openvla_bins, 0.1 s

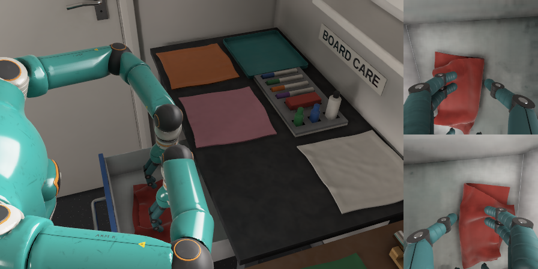R -79 234 1052, -10 75 65, -97 9 -25, 49, tips 0 -34 146, 12 32 146, -12 33 147. L -108 133 1162, -10 75 65, 97 -8 24, 49, tips 0 34 145, 12 -33 147, -12 -32 147. Base. Camera 1622, -1 -73 -68

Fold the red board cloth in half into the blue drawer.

128 130 129 128 129 130 100 128 128 128 128 128 128 128 128 128 128 130 130 128 127 129 101 128 128 128 128 128 128 128 128 128 128 128 128
